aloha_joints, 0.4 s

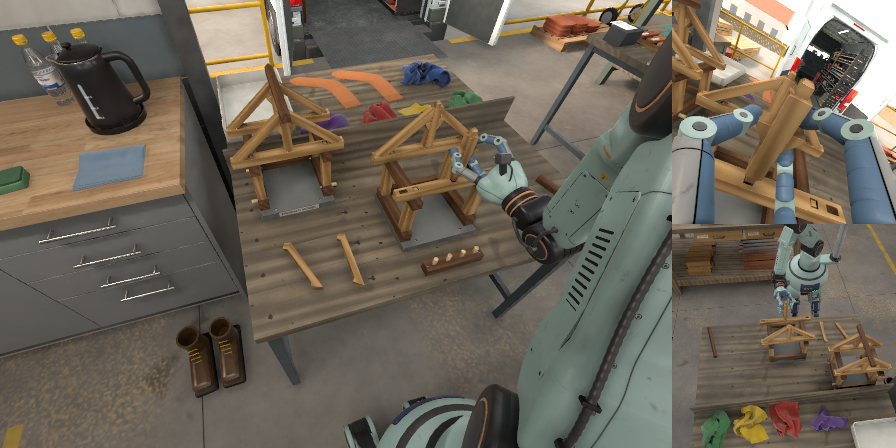R joints 47 29 133 131 85 -74, 470 -247 1087, 100 5 -1, 5 -100 -5, 38, tips 0 -33 147, 19 12 145, -21 14 145. Torso joints 283. Base. Head -17 53. Camera 43 188 1526, 58 -18 -80, -30 -96 0
[0.814, 0.506, 2.319, 2.279, 1.484, -1.285, 0.27, 0.000, -0.033, 0.147, 0.019, 0.012, 0.145, -0.021, 0.014, 0.145, 0.283, 0.000, 0.000, 0.000, -0.300, 0.920]

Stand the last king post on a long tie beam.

[0.810, 0.546, 2.314, 2.285, 1.506, -1.313, 0.16, 0.000, -0.014, 0.140, 0.021, 0.002, 0.143, -0.017, 0.001, 0.141, 0.283, 0.000, 0.000, 0.000, -0.299, 0.920]
